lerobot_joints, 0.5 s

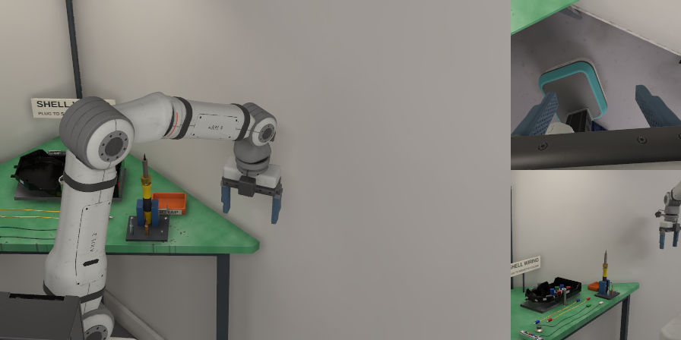R joints 46 7 110 0 63 -32, 360 -310 235, 0 0 -100, -25 -97 0, 95. Torso joints 412. Camera -994 -341 1409, 79 1 -62, 4 -100 3
{"j1.pos": 45.9, "j2.pos": 6.9, "j3.pos": 110.5, "j4.pos": -0.2, "j5.pos": 62.6, "j6.pos": -31.6, "grip.pos": 86, "t1.pos": 412.2}

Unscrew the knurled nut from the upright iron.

{"j1.pos": 27.5, "j2.pos": 6.9, "j3.pos": 108.6, "j4.pos": 0.6, "j5.pos": 64.6, "j6.pos": 35.1, "grip.pos": 31, "t1.pos": 412.1}
